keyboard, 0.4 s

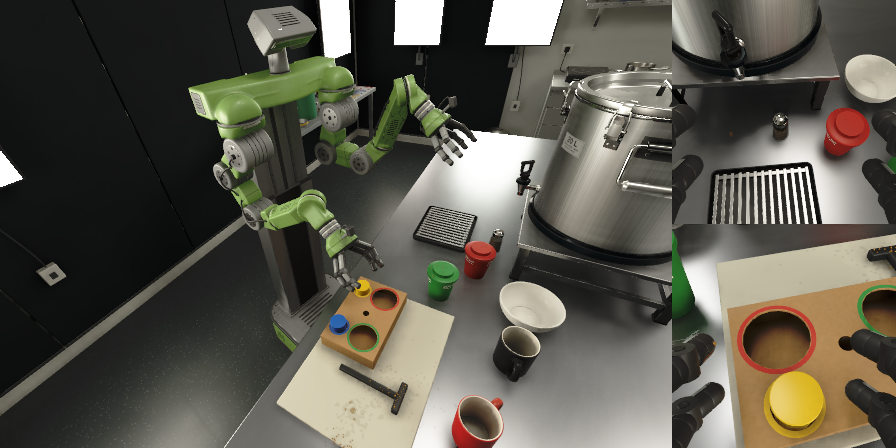R 33 641 595, 56 61 -55, -69 -2 -72, 84, tips 18 -51 146, 18 50 147, -18 50 147, -18 -50 147. L 353 412 876, 63 61 -48, -60 -1 -80, 110, tips 18 63 147, 18 -63 147, -18 -63 147, -18 63 147. Base. Camera 751, -5 60 79, 100 8 0

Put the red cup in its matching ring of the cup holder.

R> d67 r36 w26 q4 z18 thumb 0 -2 0 index 0 2 0 middle 0 3 0 ring 0 -3 0
